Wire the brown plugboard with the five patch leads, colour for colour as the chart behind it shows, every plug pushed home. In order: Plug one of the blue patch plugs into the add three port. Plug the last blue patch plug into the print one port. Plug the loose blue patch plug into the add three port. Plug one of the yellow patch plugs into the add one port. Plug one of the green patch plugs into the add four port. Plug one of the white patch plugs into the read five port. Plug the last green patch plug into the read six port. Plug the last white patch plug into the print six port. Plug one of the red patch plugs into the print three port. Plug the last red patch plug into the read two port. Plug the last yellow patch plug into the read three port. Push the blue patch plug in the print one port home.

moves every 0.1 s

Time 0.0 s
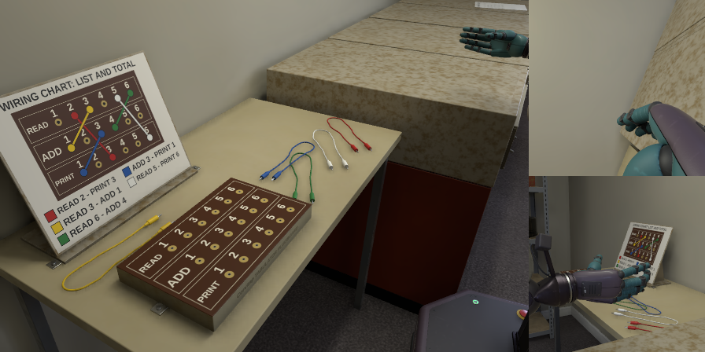C532 R655577567402484491489512599096t515488623i521606624m504606625r487607622l472604602e706500524

R500500499
B502503499
B509510495
B518520490
R496499498 B527530485
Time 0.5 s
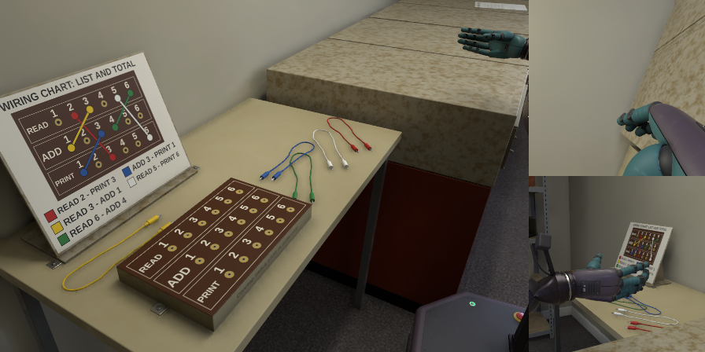C532 R651577565402484493491512599096t515488623i521606624m504606625r487607622l472604602e703500521

B534538481
B540543478
B543547476
B544548475
B543547476
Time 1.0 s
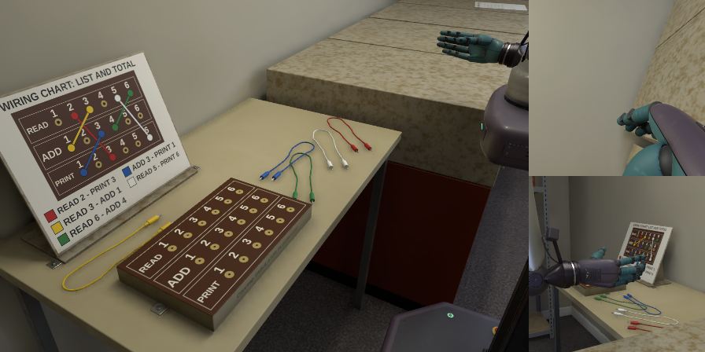C532 R632577555401484500498512599096t515488623i521606624m504606625r487607622l472604602e679500507

B540543478
B534537481
B527530485
B519521489
B510511494
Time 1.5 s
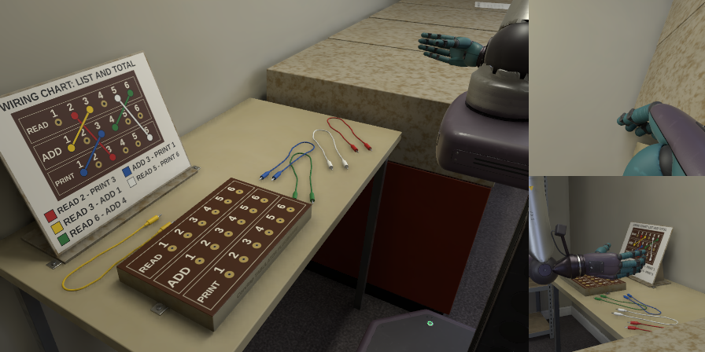C532 R614577548401484507505512599096t515488623i521606624m504606625r487607622l472604602e660500498

hold
hold
hold
hold
hold
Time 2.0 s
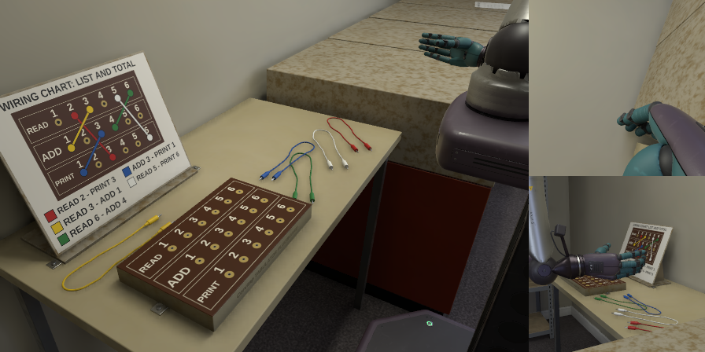C532 R615577548401484507505512599096t515488623i521606624m504606625r487607622l472604602e659500497

hold
Ri499500500m500491500r500498500
Ri497500500m500470494r500475500l501490505
Ri495500500m501448474r501445484l504460505
Ri495500500m502451454r502442458l507438483
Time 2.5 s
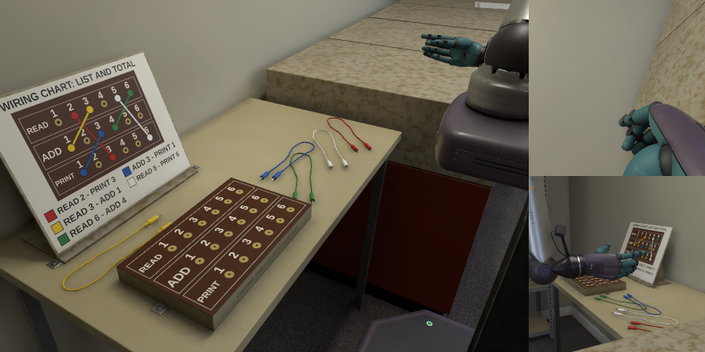C532 R615577548401484507505512599085t515488623i518605624m504572617r488576620l473588609e659500497

Rm502472458r502464448l506450456
Rr501489467l503478457
Rr501499489l500499478
Rr501500498l500500494
R499499499500499499500t500506502i500490502r500500496l500501496
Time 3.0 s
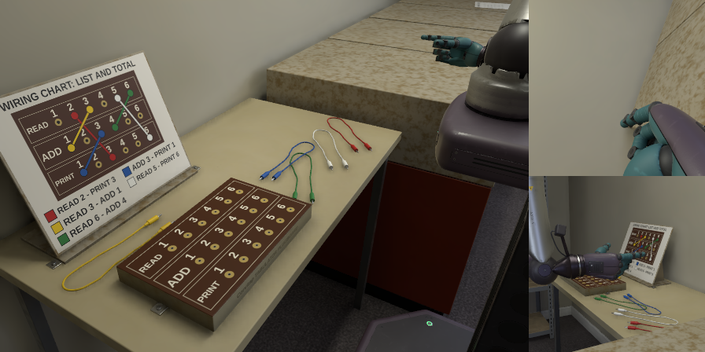C532 R615577548401484507505512599071t515488623i515605624m506544575r490540570l479538563e659500497

R497499498500497497500t500512502e489495503
R493498496501493493500t500511501i500492501e480491504
R488497494501489489500t500509500i500495500e475486502
R484495492502486486500t500502499i500496500
R481495490503484485500t500499500i500499500
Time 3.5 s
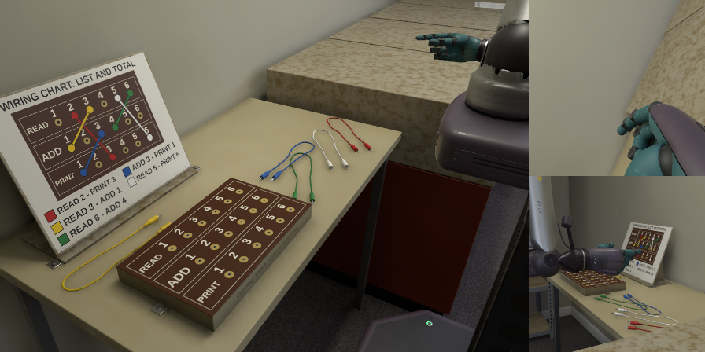C532 R611576546400498493493511599052t515501624i515592626m506544575r490540567l478539560e652495498

R479495489503484485500t500506500i500493500m500500499r500500499l501500499
R478495488504484485500t500501500i500499500
R478494488505484485500t500507500i500495500m500500499l500500499
R478494488506483485500t500499500i500502500m500500501l500499500
R478494489506483485500m500500501
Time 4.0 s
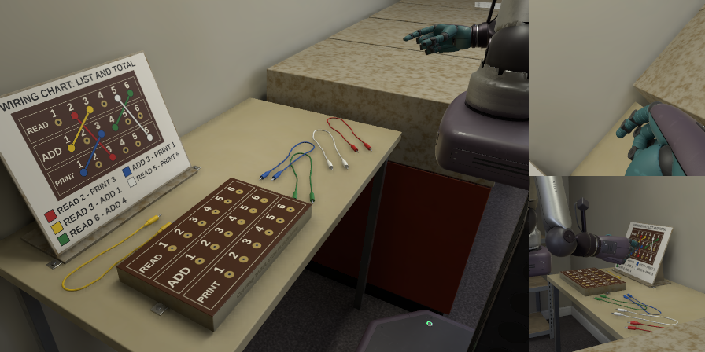C532 R602575540407521469471509595046t515505625i515589626m506544574r490540566l479539559e642488494

R478495488507483486500l500500501
R478495488508484486500
R477495488508484487500
R477495488509484487500
R477495488509483487500
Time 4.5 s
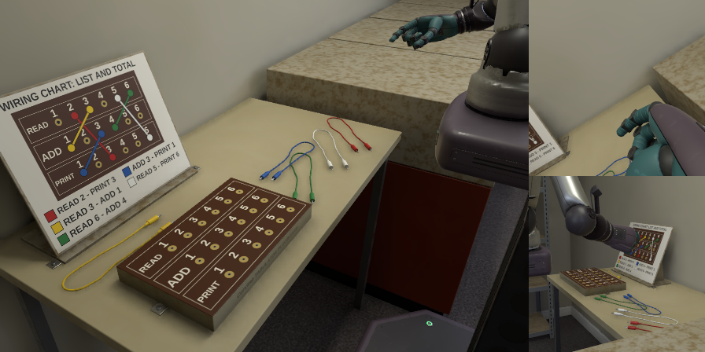C532 R592574535424543452450506586048t516503625i515590626m506544575r490540566l478539560e632482488

R477495487510483488500
R477494487510483488500
R477495486511483489500
R477495486512483489500
R477495486512483490500
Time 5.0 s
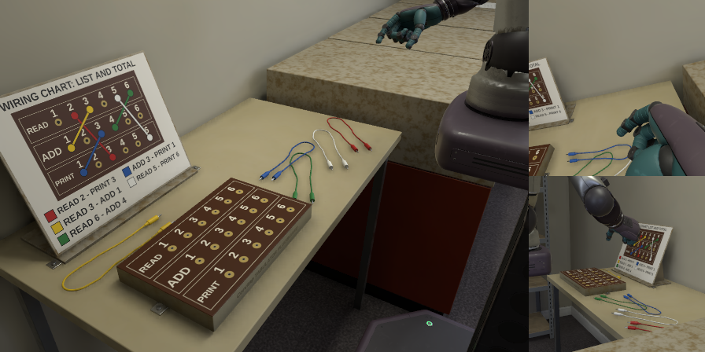C532 R583573529447564444430504571049t516503625i515590626m506544575r490540566l478539560e625478481

R477495486513483491500
R477495486513483491500
R477495486513484492500
R477495486514484492500
R477496485514483493500
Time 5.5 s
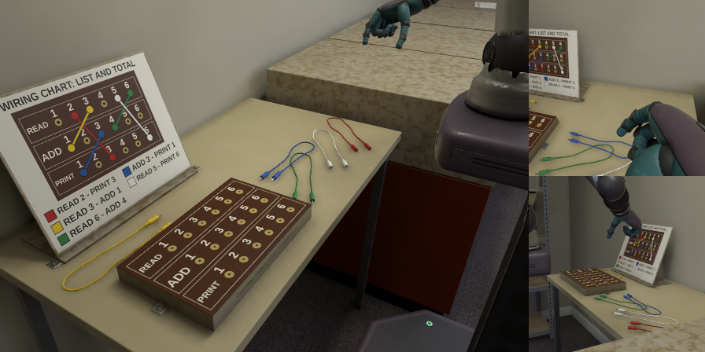C532 R574571523470580448415502552049t516503625i515590626m506544575r490540566l478539560e620475472

R478496485514483494500
R478496485514483494500
R478496485515483495500
R478496484515483496500
R478496484515483497500
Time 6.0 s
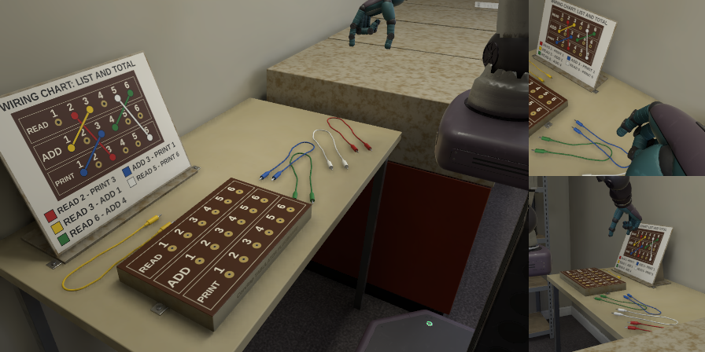C532 R564570517490592462404501528049t516503625i515590626m506544575r490540566l478539560e617473465

R479496484515483497500
R479497484516483498500
R479497484516483499500
R481497484516483499500
R483497486515483500500
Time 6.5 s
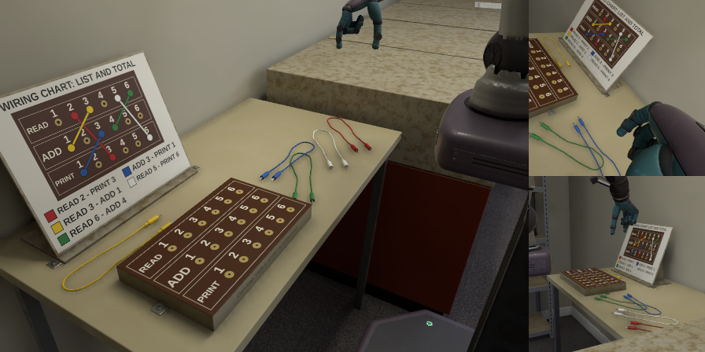C532 R556570512499598481400500505049t516503625i515590626m506544575r490540566l478539560e616471457

R487497489515484500500
R491498492512487501500
R495499495509490501500
R498499497
hold
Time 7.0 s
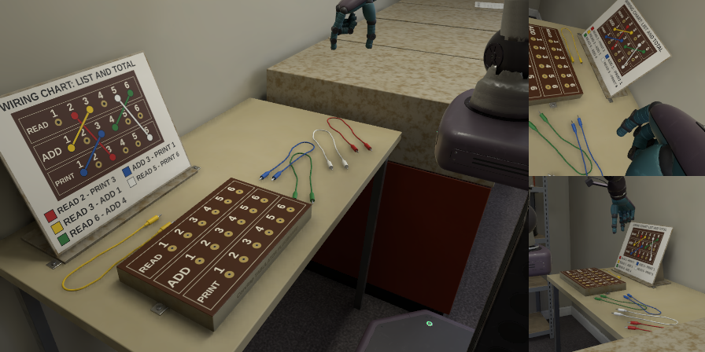C532 R552569509501600498401500486049t516503625i515590626m506544575r490540566l478539560e617471453

hold
hold
R501500500
hold
R502500500
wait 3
R499503499502496500500
R496507499503491500500
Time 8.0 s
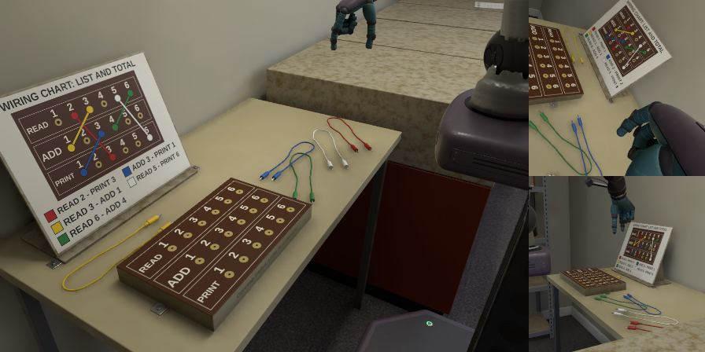C532 R552570509501600499401501484049t516503625i515590626m506544575r490540566l478539560e617471453

R491513498505485501500
R487517498506481501500
R485521497507479502500e495505528
R484523497507479502500e495506531
R484524497507478503500
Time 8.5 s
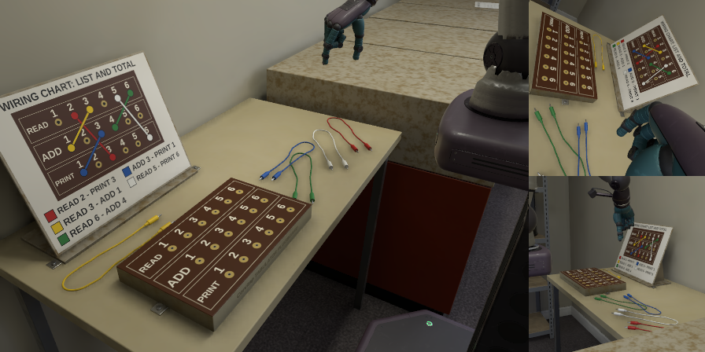C532 R546577508498600507409501459049t516503625i515590626m506544575r490540566l478539560e615473463

R483523497507478503500
R483523496507478503500
R484524496507479504500
R484524497507479504500
R484524497506479505500
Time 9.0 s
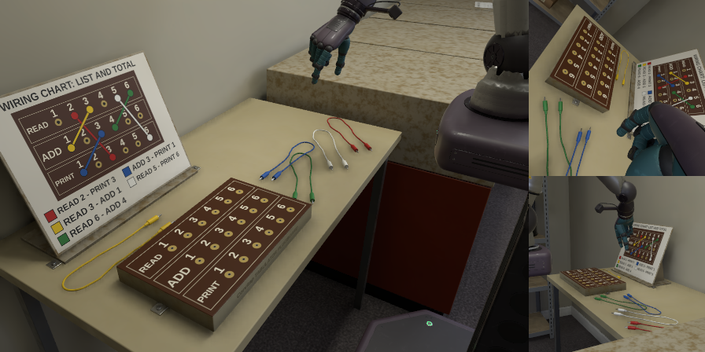C532 R538587507490598516427503432049t516503625i515590626m506544575r490540566l478539560e610477477

R484523497506478505500
R484523497505478505500
R485523497505478505500
R485524497505479506500
R485524497505479507500e483518525
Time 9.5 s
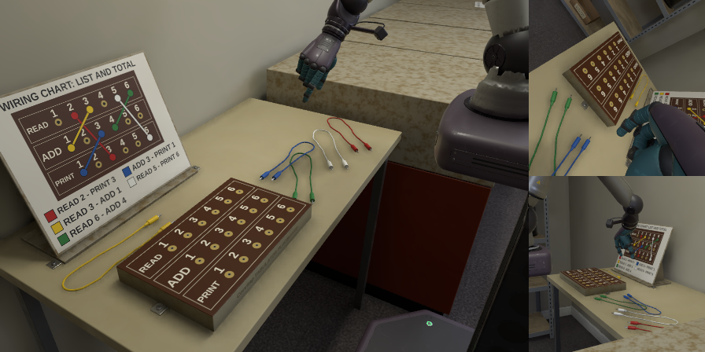C532 R530598507477596518453505412049t515503625i515590626m506544575r490540566l478539560e604483490

R485524498504479507500e479518522
R485524498504479507500e475519519
R484524498503479507500e474520517
R484524498503479507500e474521515
R484524499503479507500e473522514
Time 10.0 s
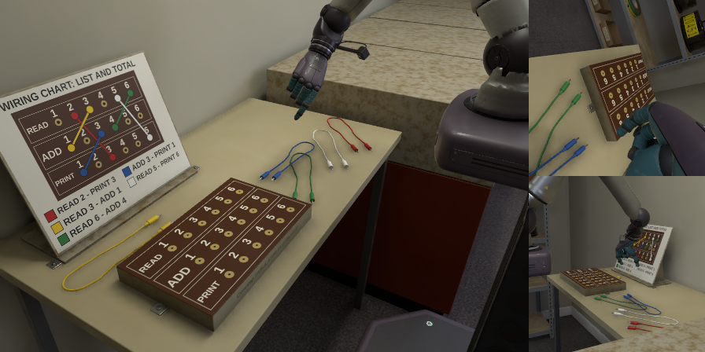C532 R522610506460591512485507401049t515503625i515590626m506544575r490540566l478539560e594492499

R485524499503478507500e472523513
R485524499502479507500e471523511
R485524499501479507500e471525510
R484524499501479508500e470526509
R484524499500479508500e470528508
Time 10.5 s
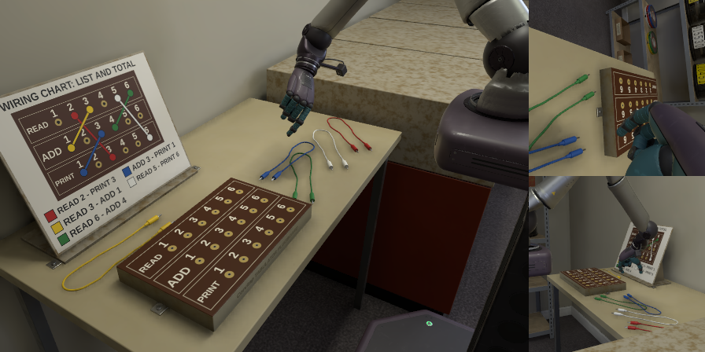C532 R514620505448586499517510402049t515503625i515590626m506544575r490540566l478539560e582502504

R484525499500479508500e470529506
R484525499500479507500e469532504
R484525499499479507500e469533502
R484524500499479507500e469535501
R484525500498479507500e469538500
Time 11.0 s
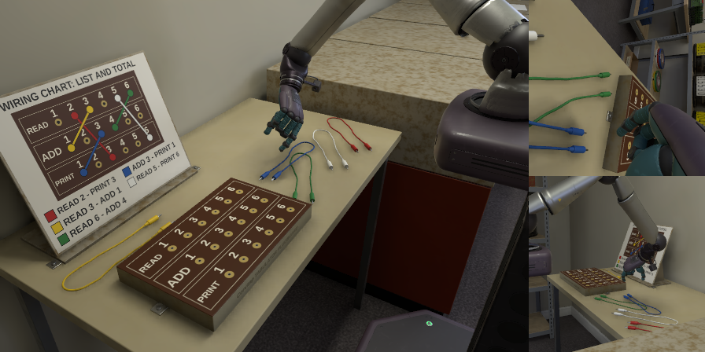C532 R506631504442579480546512412049t515503625i515590626m506544575r490540566l478539560e569516506

R484525500498479508500e470540499
R484525500497479507500e470542496
R484525500497479507500e471545494
R485524500496479507500e473547492
R487522500496480507500e475548492
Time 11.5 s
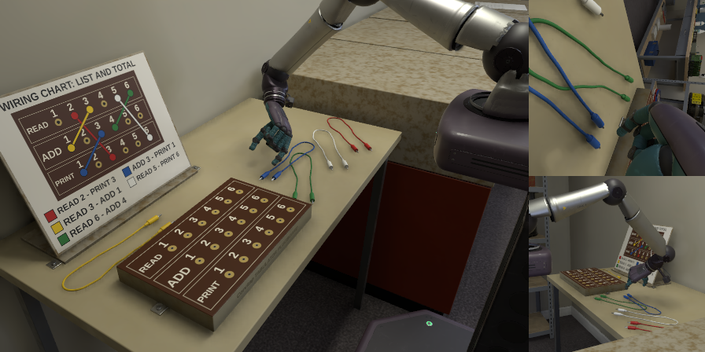C532 R500641504444572460568514428049t515503625i515590626m506544575r490540566l478539560e556534504

R490518501496480506500e479545490
R494513501497484505500e484537492
R497509500497488503500e491528494
R500504500498493502500e496516497
hold
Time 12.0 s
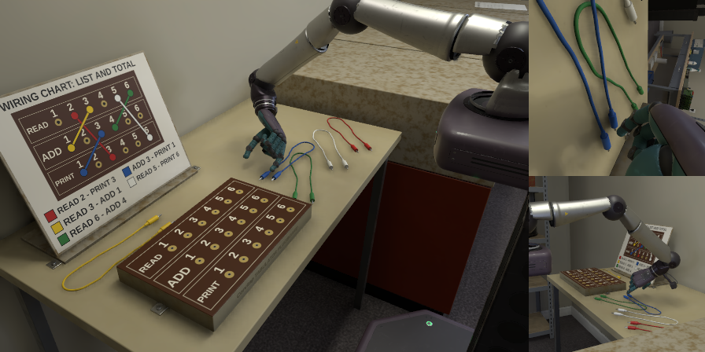C532 R497647504450566444582515445049t515503625i515590626m506544575r490540566l478539560e550549501

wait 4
R500499500
hold
hold
R501499499
hold
hold
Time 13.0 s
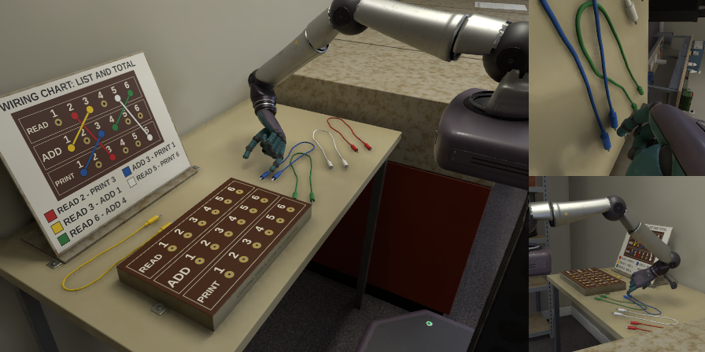C532 R497647503450566444582515445049t515503625i515590626m506544575r490540566l478539560e550549501

R502504500
R502510501
R502514501
R502513500
R502508500
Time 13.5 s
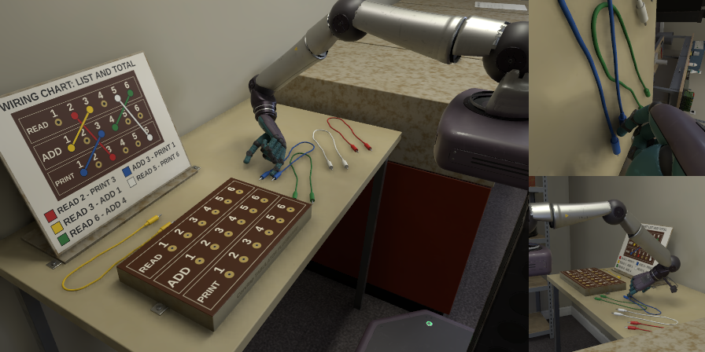C532 R497651504450566444582515445048t516503625i515590626m506544575r490540566l478539560e549553501

R502503499
R506501496
R510500493
R514500491i502502500e497485493
R514499491i502503500e495486491
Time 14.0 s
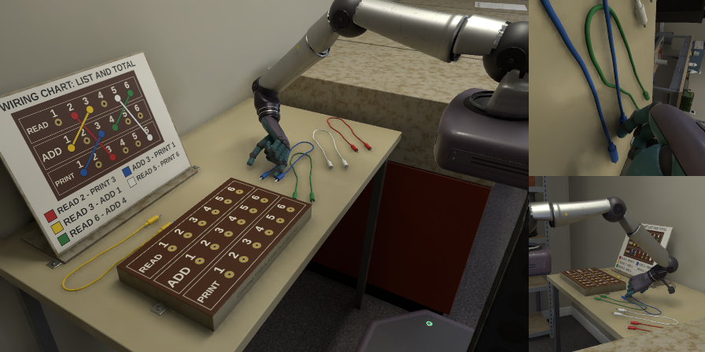C532 R500651502450566444582515445048t515503625i514588626m506544575r490540566l478539560e549551501

R511500493
R506499496i502504500
R501495500
R498489502
R498479502
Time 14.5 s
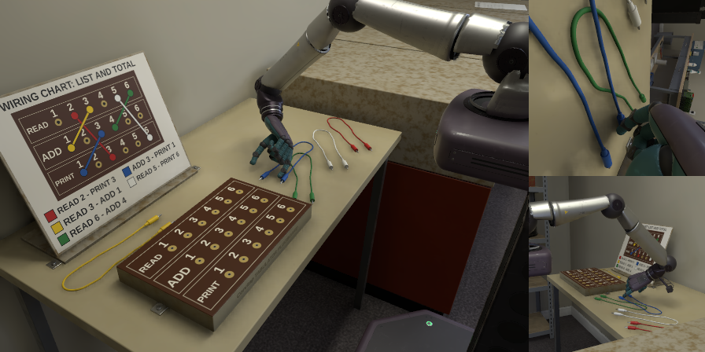C532 R501649501450566444582515445049t515503625i516592626m506544575r490540566l478539560e548547499

R499473501i499499500
R500478500
R501488500
R501496500
hold
hold
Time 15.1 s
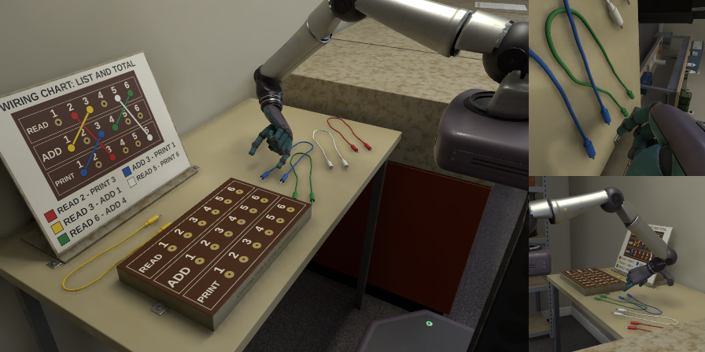C532 R501643501450566444582515445049t515503625i515591626m506544575r490540566l478539560e549542498

R498504490498500496500t500503497i500494493
R494509481495500492500t501508491i500489485
R493515480493500490500t501511483i501489483
R496515488493500490500t500508485i501491489
R499511496t500509491i501490496
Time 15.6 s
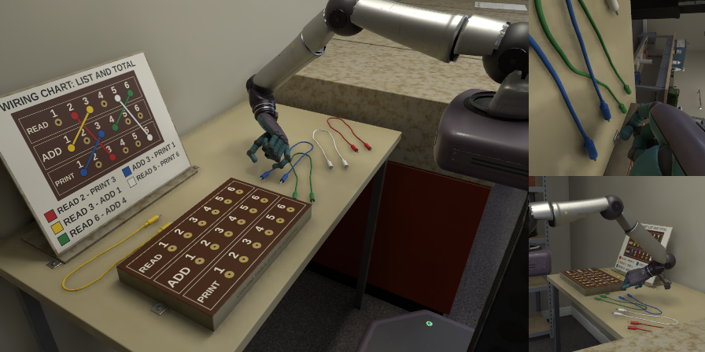C532 R499647495457567439583503445030t517515609i516577608m506544575r490540566l478539560e546551497

R501505499t500510497i501488500
Rt501512499i501489500
Rt501509500i501495500
Ri501497500
Rt500503500i500499500
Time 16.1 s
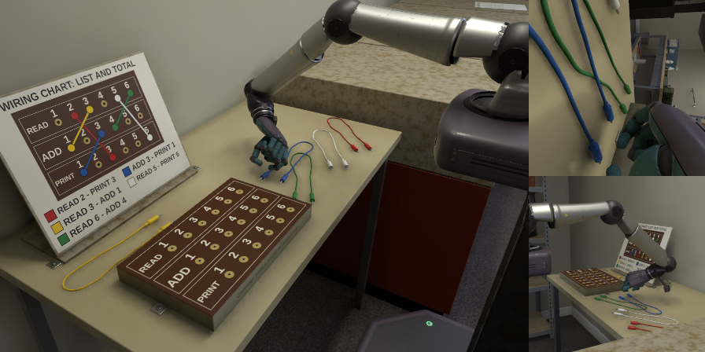C532 R499648495459567438583500445010t517529607i518564608m506544575r490540566l478539560e546554497

R501502500t499497499i500495499m500500499l501500499
R502506500t500498500i500499500l501500500
R502511500t500501499i500498499
R503514500501500499500t501507498i501496498m500500498r500501498l500500498
R502515500t501502500i500501500m500500501r500500501l500499500
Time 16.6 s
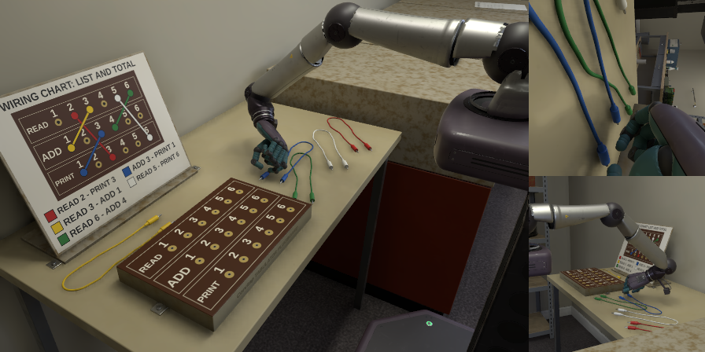C532 R499652495459567438583500445006t517531606i518560607m506544573r490540565l479539559e546557497

R501515500t500500501m500500501r500500501l500500501
R501512500l500500501
R501508500
R502505500
Ri500501501
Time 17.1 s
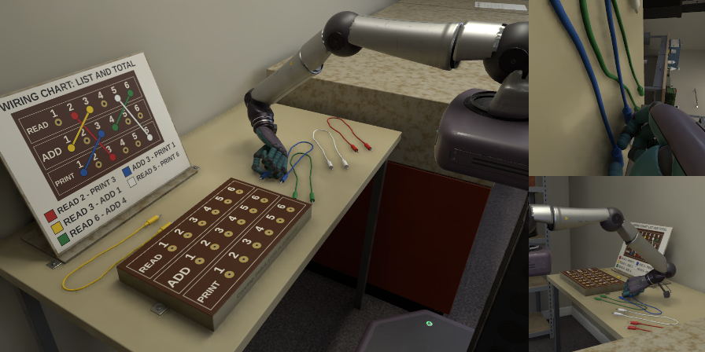C532 R499655495459568439583500445006t517532606i518562607m506544574r490540566l478539560e546561497

Rt501499501
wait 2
R503501502
R503499503t502498502i500502502
R503500503
R503502502
hold
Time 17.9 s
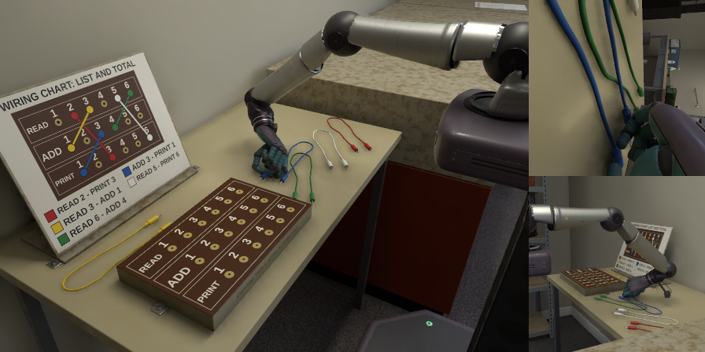C532 R500655496459568439583500445008t517531607i518564608m506544574r490540566l478539560e546560497

Ri499500501
hold
Rt503499501
Rt503499500
R502503500t502505500i501494500
R502505500t501505500
R502507500i501494499
Rt500502500i501494499
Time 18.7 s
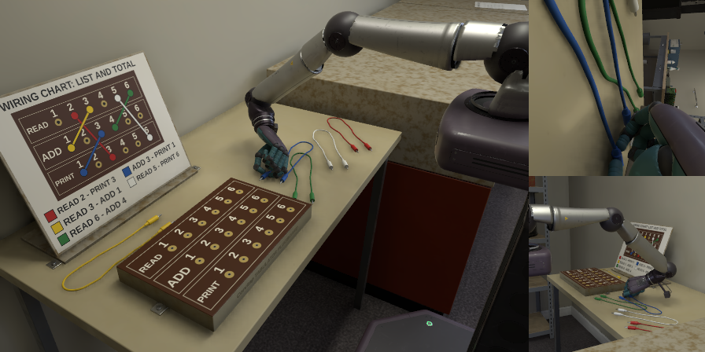C532 R500655496460568439583500445003t517535607i518561608m506544574r490540566l478539560e546561497

hold
Rt501501500
Rt501497500
Rt501500499i501497499
Rt501507496i501491495m500500498r500501498l501500498
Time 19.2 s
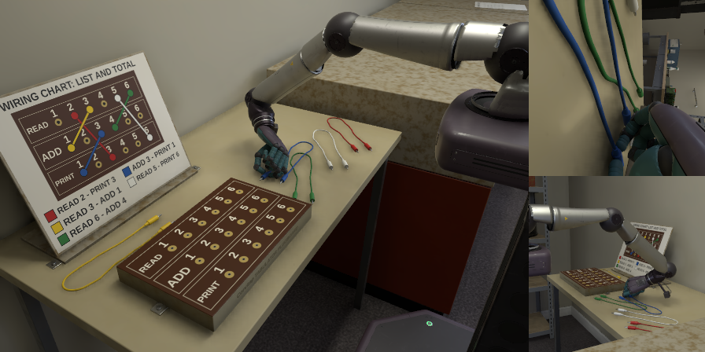C532 R500655496460568439583499445002t517535606i518560608m506544574r490540566l478539560e546561497

R501504501t502513493i503486492m500500497r500500497
R501501501t502514493i503485492m500500497r500500497l501500497
R501498501m500500497r500500497
R501495501m500500497r500500497l501500497
R501488500500499501500t502514492m500500497r500500497
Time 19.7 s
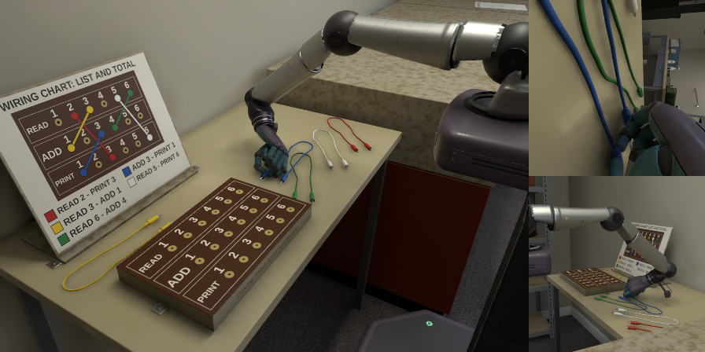C532 R500655496460568439583500445000t518536606i519559607m506544569r490540561l479539555e546560497

R501481499500500501500t502512493i502487493m500500497r500500497l500500498
R501474497502503499500t501508495i501491495m500500497r500501497l500500498e502469500
R501469495504508497500t501505497i501493497m500500497l500501498e502457496
R501467493507513494500m500500497r500501498l500501498e503448492
R500466492509517493500t500506497m500501498e502445485
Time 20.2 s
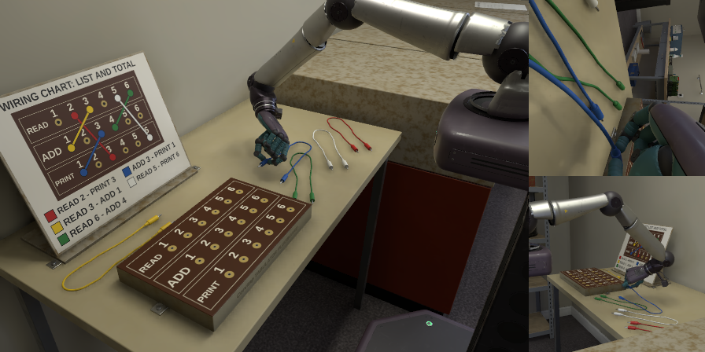C532 R500644495457572445579500438000t518535606i519558608m506544564r490541558l479540552e546545496

R500467491509519491500m500501498r500501498l500501499
R499467490509520491500
R499467488509520490500
R498467487508520489500r499502499l500501499
R497468486507520488500
